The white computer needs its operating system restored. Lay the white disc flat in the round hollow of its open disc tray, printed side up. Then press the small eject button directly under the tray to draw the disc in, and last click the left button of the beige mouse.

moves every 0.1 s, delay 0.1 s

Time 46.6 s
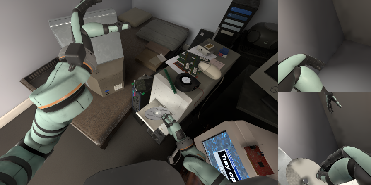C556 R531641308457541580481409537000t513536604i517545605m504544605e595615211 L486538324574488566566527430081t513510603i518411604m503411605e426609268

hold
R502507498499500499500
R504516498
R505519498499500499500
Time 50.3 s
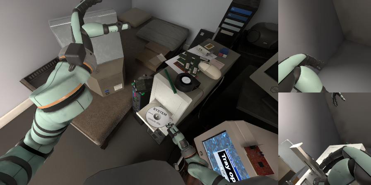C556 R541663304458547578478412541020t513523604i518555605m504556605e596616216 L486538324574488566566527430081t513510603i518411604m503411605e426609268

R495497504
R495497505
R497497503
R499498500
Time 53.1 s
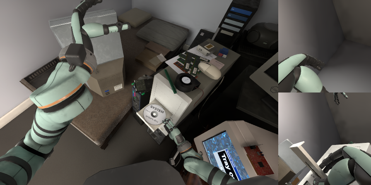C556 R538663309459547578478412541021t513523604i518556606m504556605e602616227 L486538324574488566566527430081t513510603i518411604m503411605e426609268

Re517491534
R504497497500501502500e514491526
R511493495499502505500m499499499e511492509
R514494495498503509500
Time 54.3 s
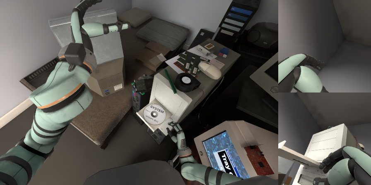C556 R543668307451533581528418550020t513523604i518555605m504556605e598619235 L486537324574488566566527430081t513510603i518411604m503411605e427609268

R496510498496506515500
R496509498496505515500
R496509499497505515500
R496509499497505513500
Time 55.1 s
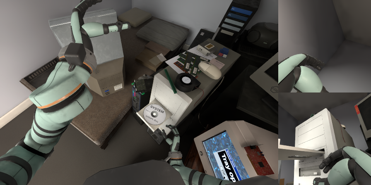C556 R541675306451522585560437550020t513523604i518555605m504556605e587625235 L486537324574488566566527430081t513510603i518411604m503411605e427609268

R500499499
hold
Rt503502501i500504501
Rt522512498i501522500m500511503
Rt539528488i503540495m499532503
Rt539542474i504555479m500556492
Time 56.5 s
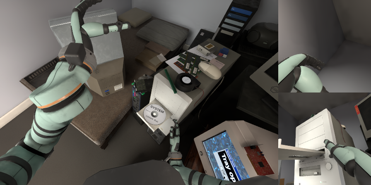C556 R541675306452522585559437550000t547579572i524608593m505576606e586625235 L486537324574488566566527430081t513510603i518411604m503411605e427609268

Rt483490505i501492505m500476454
Rt490497500i500493503
Rt497498500
Rt500498500m500500497
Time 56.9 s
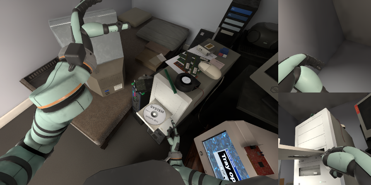C556 R541675306452522585559437550000t528568579i524595601m505534555e587625235 L486537324574488566566527430081t513510603i518411604m503411605e427609268

Re503499511
Re507497523
Rt499499500e506496530
Re504496532
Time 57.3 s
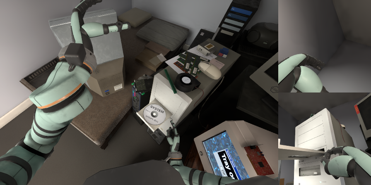C556 R541675306452522585559437550000t528566579i524593602m505534554e589624243 L486537324574488566566527430081t513510603i518411604m503411605e427609268

Re501495533
Re498495533
Re494495532
R498499503e491497526
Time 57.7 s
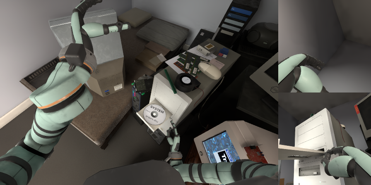C556 R541675306451522585559437550000t527566579i524593602m505534554e588622257 L486538324574488566566527430081t513510603i518411604m503411605e427609268

R495501512501500501500e487501516
R493502517502500501500e485503511
R494501517502500501500
R497499515
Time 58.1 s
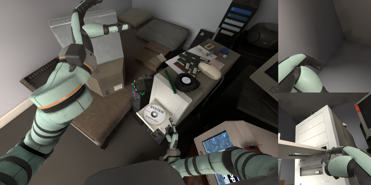C556 R539676312451520585560437549000t527566579i524593602m505534554e582622263 L486538324574488566566527430081t513510603i518411604m503411605e427609268

R501499510
R503498505
hold
R501499497
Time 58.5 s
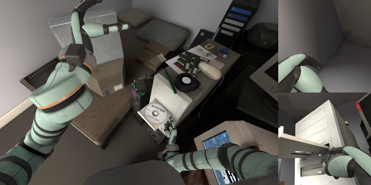C556 R539676316451519585560437549000t527566579i525590603m505534554e582622265 L486538324574488566566527430081t513510603i518411604m503411605e427609268

R501499489i499503499
R504498480
R509498475
R511499478
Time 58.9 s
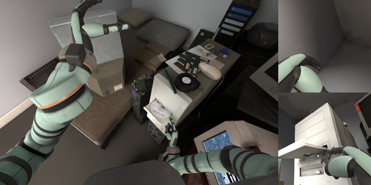C556 R541676310451519585560437549000t527566579i524593602m505534554e585622260 L486538324574488566566527430081t513510603i518411604m503411605e427609268

R506499488
hold
hold
R500498500
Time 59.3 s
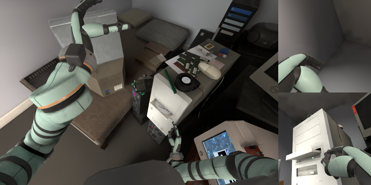C556 R543676306451519585560437549000t527566579i524593602m505534554e586622258 L486538324574488566566527430081t513510603i518411604m503411605e426609268

hold
hold
hold
hold
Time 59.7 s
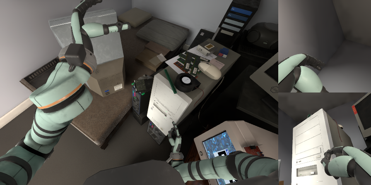C556 R543676306451519585560437549000t527566579i524593602m505534554e587622258 L486538324574488566566527430081t513510603i518411604m503411605e427609268

R497488501500499499500
R495476504499497499500e519488512
R494464506499496499500e526481517
R492455507499497499500e528478516
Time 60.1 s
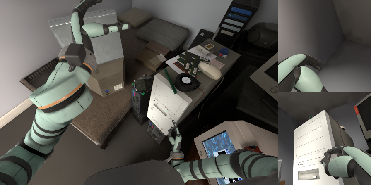C556 R541669307449521583558437551000t527566579i524593602m505534554e594617262 L486538324574488566566527430081t513510603i518411604m503411605e427609268

R490449506499499500500
R490446504499502503500
R489446502499504504500
R489446501499505505500e510491501
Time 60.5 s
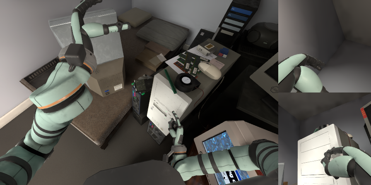C556 R537647310450523583560440553000t527566579i524593602m505534554e604609265 L486538324574488566566527430081t513510603i518411604m503411605e426609268

R490446502498507506500e507494501
R492447504497508506500i500499500
R497450509495510506500
R503454514492511507500
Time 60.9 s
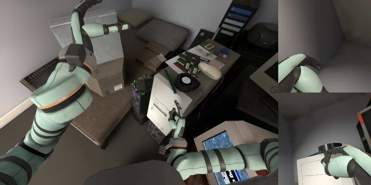C556 R534625312457525587570449549000t527566579i524592602m505534554e606608264 L486538324574488566566527430081t513510603i518411604m503411605e426609268

R506459516491512507500
R509462517491513507500
R512466520490513507500e488507506
R516471523490512508500e489505509
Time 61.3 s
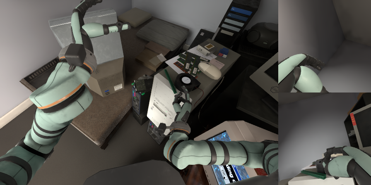C556 R538608320471535589584464541000t527566579i524592602m505534554e603610265 L486538324574488566566527430081t513510603i518411604m503411605e426609268

R525480527490512508500e497500506
R533489532491511508500e509488510
R537494534491510508500
R539496535491510509500
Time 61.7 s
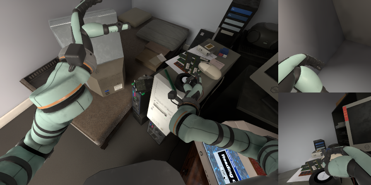C556 R550601333480545587593481531000t527566579i524592602m505534554e606605270 L486538324574488566566527430081t513510603i518411604m503411605e427609268

R539496536491511509500
R536497537491511508500
R525502536492511508500
R514506533493511507500
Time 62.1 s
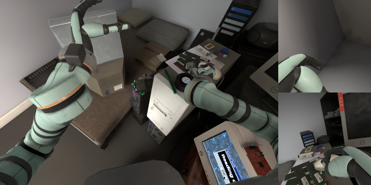C556 R566601349487555583598497518000t527566579i524592602m505534553e610597276 L486538324574488566566527430081t513510603i518411604m503411605e426609268

R505508526494509505500
R500507517496506504500
R499503507
R499499501
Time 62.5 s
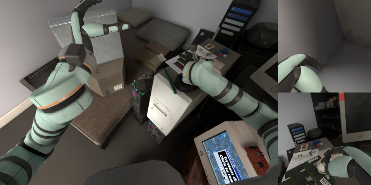C556 R569605359491560579600506506000t527566579i524592602m505534553e605598280 L486538324574488566567527430081t513510603i518411604m503411605e427609268

hold
hold
R499505499
R499511499
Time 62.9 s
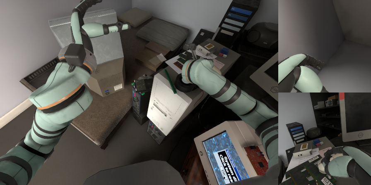C556 R568605360492560580600506506000t527566579i524592602m505534553e604599280 L486537324574488566566527430081t513510603i518411604m503411605e427609268

R499510499
R499507499
R499506498
R499504498
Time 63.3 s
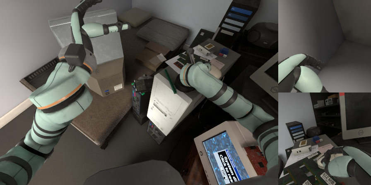C556 R568610360492560579600506506000t527566579i524592602m505534553e603601278 L486538324574488566566527430081t513510603i518411604m503411605e427609268

R499502499
R500499499
R500494499
R500489499i497499501
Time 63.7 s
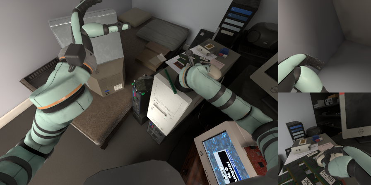C556 R568611360492560580600505506000t527566579i526592602m505534553e604601278 L486538324574488566566527430081t513510603i518411604m503411605e427609268

R499487499i498500501
R499487499
R499491499i501500500
hold
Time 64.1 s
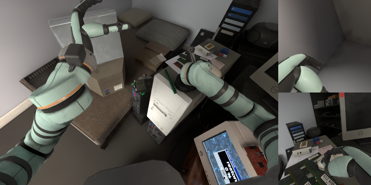C556 R568607360492560580600506506000t527566579i523592602m505534553e604599280 L486538324574488566566527430081t513510603i518411604m503411605e427609268

hold
R500498499
hold
hold
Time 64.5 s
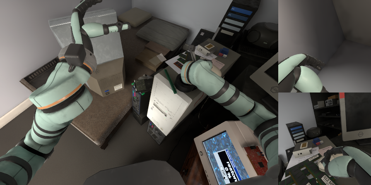C556 R568607360492560579600506506000t527566579i524592602m505534553e604599280 L486538324574488566566527430081t513510603i518411604m503411605e427609268

R499490498502500500500
R499481498504500500500
R499474499508500501500e504491505
R500471499510501501500e504493504
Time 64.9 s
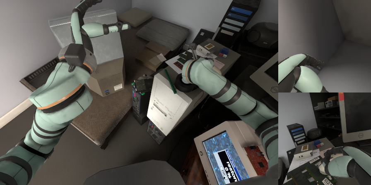C556 R568601360491557582600506507000t527566579i524592602m505534553e606596281 L486538324574488566566527430081t513510603i518411604m503411605e427609268

R500474499511500501500e501498501
R499479499511500501500
R499485499509500501500
R499489499506500501500
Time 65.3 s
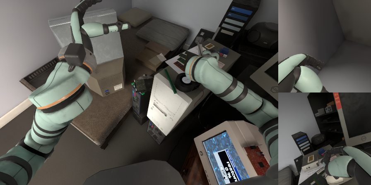C556 R568591360491543590600506507000t527566579i524592602m505534553e606596281 L486537324574488566566527430081t513510603i518411604m503411605e427609268

R499494499503500500500
R499497499
hold
hold
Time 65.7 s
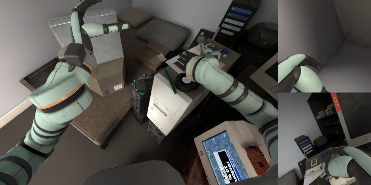C556 R568589360491539592600506508000t527566579i524592602m505534553e606596281 L486537324574488566566527430081t513510603i518411604m503411605e427609268

hold
hold
R499498498
hold
